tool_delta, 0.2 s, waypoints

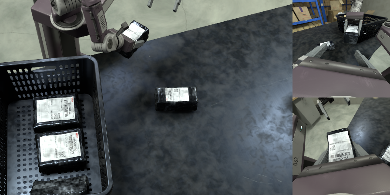R 16 1475 1222, 44 63 64, 82 2 -57, 79. L 142 1441 1375, -29 38 -88, -88 24 40, 110. Camera 1711, 4 85 53, 100 -5 0

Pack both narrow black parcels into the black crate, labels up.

R501488446491501509495 L500500499500500500500
